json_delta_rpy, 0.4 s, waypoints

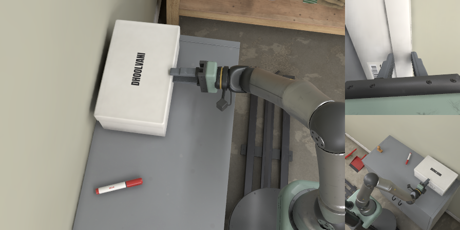R 517 -315 113, 99 -1 -16, 16 0 99, 35. Camera 469 184 1133, 4 -35 -94, -99 -13 1

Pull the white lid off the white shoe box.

{"arm": {"position": {"x": -1.5, "y": 0.2, "z": 3.8}, "rotation": {"roll": -0.2, "pitch": -4.2, "yaw": 0.0}, "grip": 0.22}}
